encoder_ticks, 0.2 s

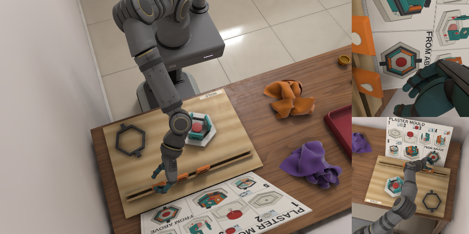R joints 52 54 48 93 59 -43 -133, 601 -237 114, 5 -70 -71, 100 6 0, 22, tips 13 22 105, 18 57 105, 3 56 105. Torso joints 534. Base. Camera 729 -212 870, -39 12 -91, 32 95 -1
2634,2657,2598,3106,2719,1561,533,22,13,22,105,18,57,105,3,56,105,534,0,0,2048

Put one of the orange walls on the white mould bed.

2594,2733,2555,3062,2656,1538,593,22,13,21,104,18,57,105,3,56,105,534,0,0,2048
